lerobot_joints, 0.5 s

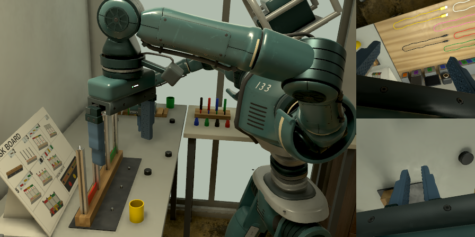R joints 81 86 -103 82 -87 67 101, 367 -577 109, 0 0 -100, -96 26 0, 20. L joints 142 41 -133 68 -54 101 151, 496 355 489, 0 0 -100, 70 71 0, 110. Torso joints 487. Base. Camera 524 923 763, -19 -91 -37, -98 19 3
{"right_j1.pos": 80.7, "right_j2.pos": 85.5, "right_j3.pos": -103.4, "right_j4.pos": 81.7, "right_j5.pos": -87.3, "right_j6.pos": 67.5, "right_j7.pos": 100.9, "right_grip.pos": 18, "left_j1.pos": 142.3, "left_j2.pos": 40.6, "left_j3.pos": -132.6, "left_j4.pos": 67.7, "left_j5.pos": -54.4, "left_j6.pos": 101.1, "left_j7.pos": 151.2, "left_grip.pos": 100, "t1.pos": 487.0, "forward.pos": 0.0, "left.pos": 0.0, "turn_left.pos": 0.0}

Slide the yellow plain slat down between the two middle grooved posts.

{"right_j1.pos": 80.6, "right_j2.pos": 85.5, "right_j3.pos": -103.4, "right_j4.pos": 81.5, "right_j5.pos": -87.2, "right_j6.pos": 67.4, "right_j7.pos": 100.8, "right_grip.pos": 18, "left_j1.pos": 142.3, "left_j2.pos": 40.5, "left_j3.pos": -132.6, "left_j4.pos": 67.7, "left_j5.pos": -54.4, "left_j6.pos": 101.1, "left_j7.pos": 151.2, "left_grip.pos": 100, "t1.pos": 487.0, "forward.pos": 3.9, "left.pos": -31.6, "turn_left.pos": 0.0}
